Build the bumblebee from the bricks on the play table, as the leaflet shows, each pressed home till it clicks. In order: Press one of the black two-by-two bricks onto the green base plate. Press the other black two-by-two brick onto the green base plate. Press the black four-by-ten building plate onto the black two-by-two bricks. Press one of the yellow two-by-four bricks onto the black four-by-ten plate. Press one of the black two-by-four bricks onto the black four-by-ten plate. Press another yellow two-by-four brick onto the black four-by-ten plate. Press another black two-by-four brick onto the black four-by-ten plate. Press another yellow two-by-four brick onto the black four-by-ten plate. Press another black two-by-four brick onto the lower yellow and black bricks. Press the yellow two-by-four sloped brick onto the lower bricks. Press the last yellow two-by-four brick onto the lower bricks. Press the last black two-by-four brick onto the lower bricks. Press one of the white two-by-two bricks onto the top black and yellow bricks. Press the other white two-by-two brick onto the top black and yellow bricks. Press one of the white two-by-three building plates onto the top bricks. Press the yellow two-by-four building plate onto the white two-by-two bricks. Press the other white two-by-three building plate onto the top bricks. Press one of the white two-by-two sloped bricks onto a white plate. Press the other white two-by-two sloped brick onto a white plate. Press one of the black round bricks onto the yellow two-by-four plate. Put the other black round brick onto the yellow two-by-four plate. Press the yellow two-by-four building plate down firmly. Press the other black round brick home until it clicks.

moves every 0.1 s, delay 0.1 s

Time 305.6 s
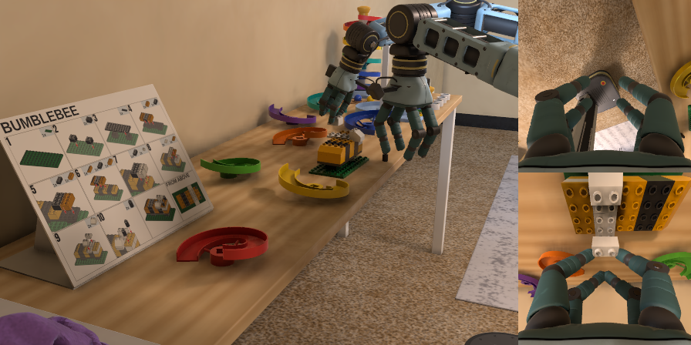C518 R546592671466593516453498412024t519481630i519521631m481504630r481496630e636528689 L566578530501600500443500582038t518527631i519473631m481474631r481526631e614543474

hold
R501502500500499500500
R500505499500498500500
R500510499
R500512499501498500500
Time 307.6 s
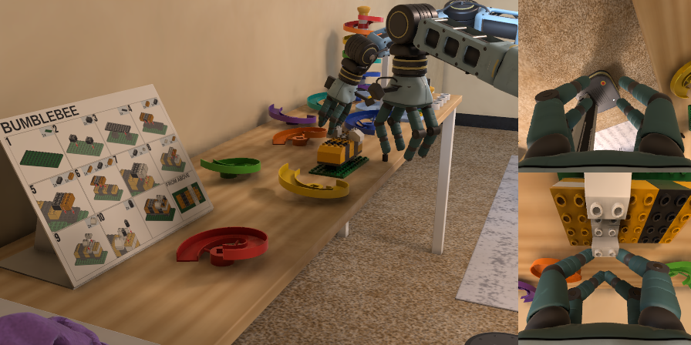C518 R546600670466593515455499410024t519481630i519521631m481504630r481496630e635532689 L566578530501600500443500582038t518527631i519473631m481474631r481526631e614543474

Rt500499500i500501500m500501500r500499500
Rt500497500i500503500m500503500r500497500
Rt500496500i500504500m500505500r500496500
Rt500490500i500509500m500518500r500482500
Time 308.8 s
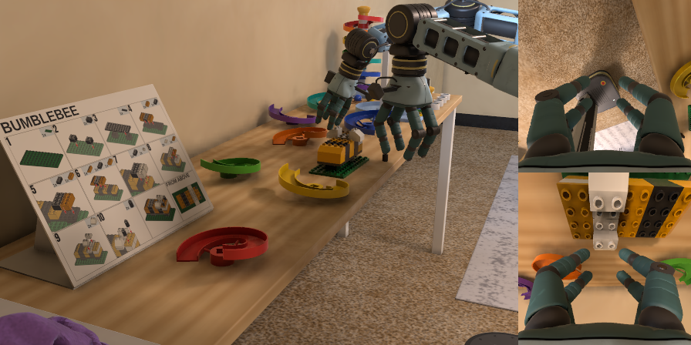C518 R546595670466593514458498409038t519473630i519527631m481526631r481473631e636530690 L566578530501600500443500582038t518527631i519473631m481474631r481526631e614543474

R520482500500469497500
R525490499500463496500t500502500i500496499m500496499r500504499
R527495499500459495500t500509498i500485496m500485496r500515496
R527499499500458495500t500502500i500495499m500496499r500504499
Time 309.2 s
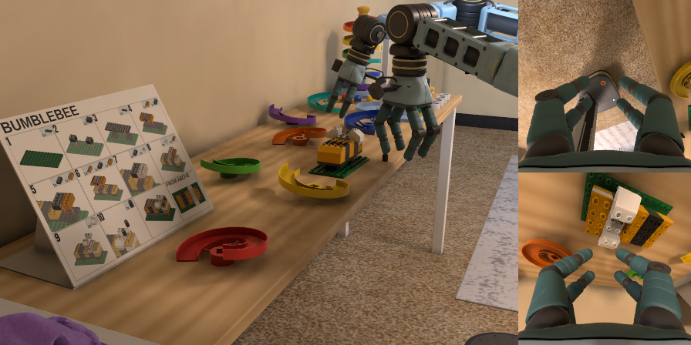C518 R552588670466594502491499400029t519477630i519522631m481522631r481478631e642528696 L566578530501600500443500582038t518527631i519473631m481474631r481526631e614543474

R527502499501457495500t500508498i500488496m500488496r500512496
R527503499501457495500t500496501i500507502m500508502r500493502
R527503499502457496500e509504507
R527504499503457496500r500491503
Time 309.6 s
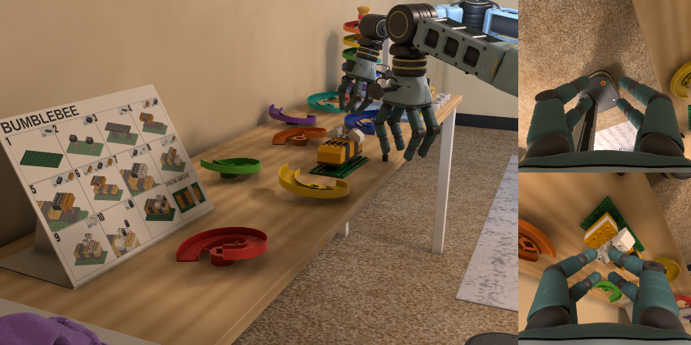C518 R562588669475596488542499409013t519483629i519513628m481513628r481487628e648531701 L566578530501600500443500582038t518527631i519473631m481474631r481526631e614543474

R527505498503457497500i500505501
R526505498504457497500
R526506498504457497500
R525507498504457498500
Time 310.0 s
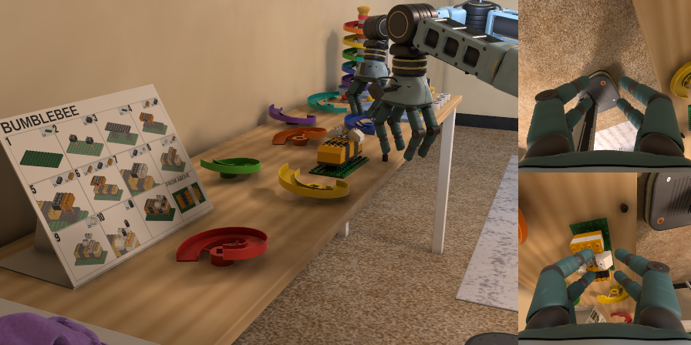C518 R571590669487597481582500443027t519478630i519521631m481522631r481478631e651533704 L566578530501600500443500582038t518527631i519473631m481474631r481526631e614543474

R525508498504457498500
R525510498504457499500
R524512498505457500500
R521516498504460501500
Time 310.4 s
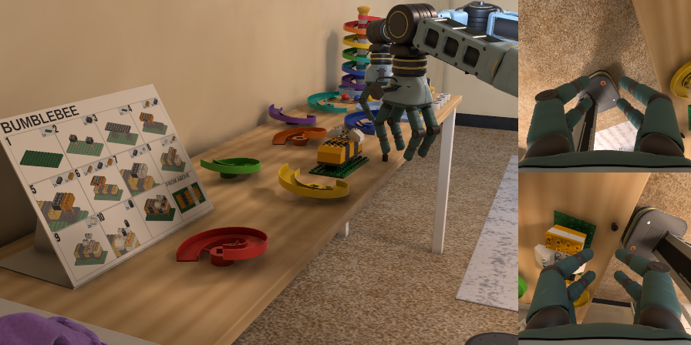C518 R579593668498598482599500487028t519478630i519522631m481522631r481478631e653534705 L566578530501600500443500582038t518527631i519473631m481474631r481526631e614543474

R518521498504465501500e501504501
R513527499503473500500
R509530499502481500500
R505527500
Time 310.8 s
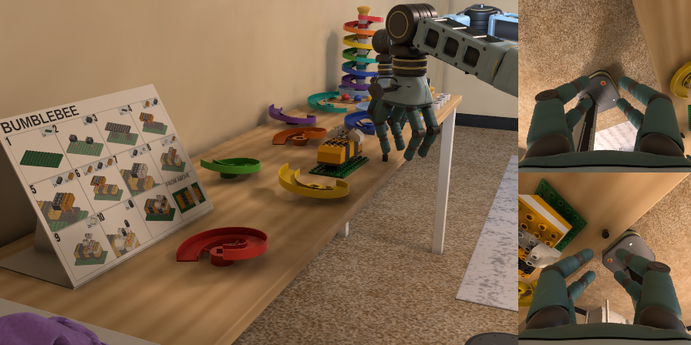C518 R587600667505599489593500537028t519478630i519522631m481522631r481478631e653536705 L566578530501600500443500582038t518527631i519473631m481474631r481526631e614543474

R503521500500496501500
R501512500
R501505500
hold
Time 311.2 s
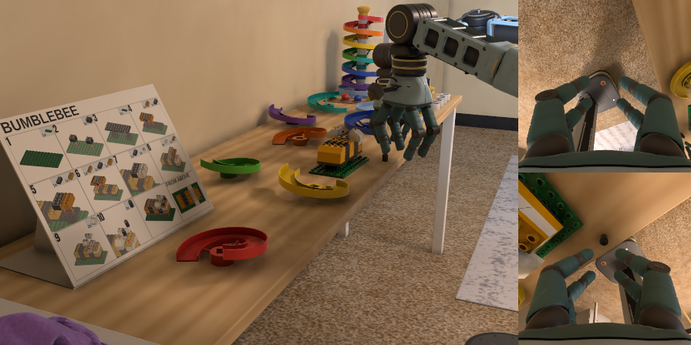C518 R588608667506599490589500546028t519478630i519522631m481522631r481478631e653539705 L566578530501600500443500582038t518527631i519473631m481474631r481526631e614543474

hold
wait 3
R501506500
R501513500
R501519499
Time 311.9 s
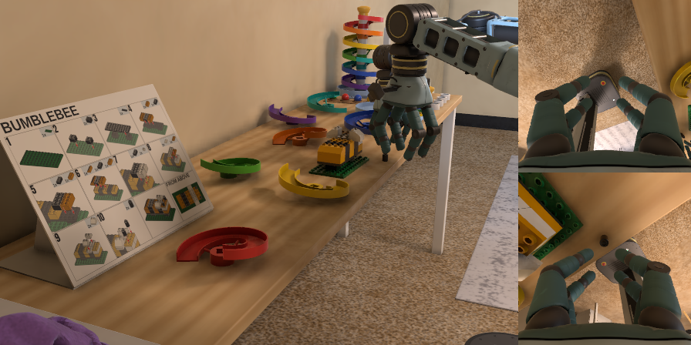C518 R588610667505599490589500546028t519478630i519522631m481522631r481478631e653540705 L566578530501600500443500582038t518527631i519473631m481474631r481526631e614543474

R501520499
R501519499
R501515500500500500500
R502511500
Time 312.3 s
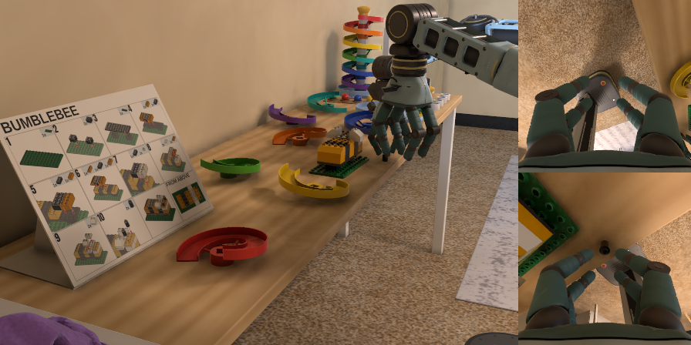C518 R588617667505599490589500546028t519478630i519522631m481522631r481478631e652543705 L566578530501600500443500582038t518527631i519473631m481474631r481526631e614543474

R502507500
R501503500
hold
hold
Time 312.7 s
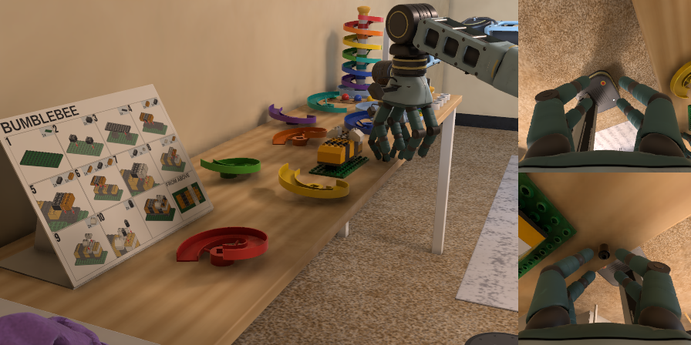C518 R588620667506599490589500546028t519478630i519522631m481522631r481478631e652544704 L566578530501600500443500582038t518527631i519473631m481474631r481526631e614543474

Rt500503500i500496500m500496500r500505500
hold
Rt500503500i500496500r500505500
Rt500503500i500496500m500496500r500505500
Rt500503500i500496500m500496500r500505500
Rt500503500i500496500r500505500
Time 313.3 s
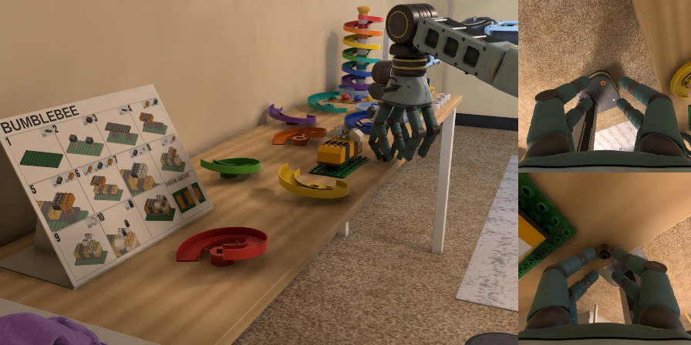C518 R588620667506599490589500546021t519481630i519518631m481518631r481483631e651544704 L566578530501600500443500582038t518527631i519473631m481474631r481526631e614543474

Rt500503500i500496500m500496500r500505500
Rt500503501i500496501m500496501r500505500
Rt499499500i500501500r500505500
Ri500501500m500496500r500505500
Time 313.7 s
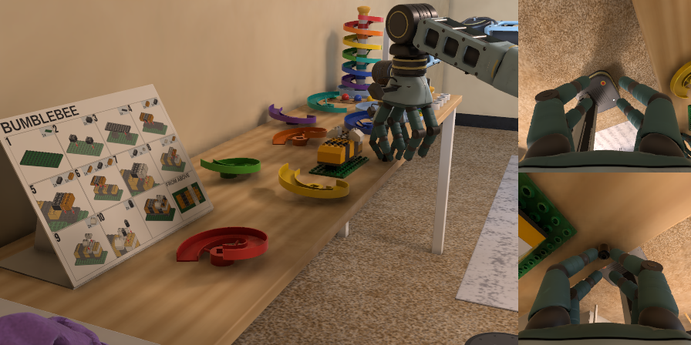C518 R588620667506599490589500546014t519484631i519514631m481514631r481489631e651544704 L566578530501600500443500582038t518527631i519473631m481474631r481526631e614543474

Rm500495500r500505500
Rt500499500m500494500
Rm500495500
Rt500505499i500490497m500491496r500509496
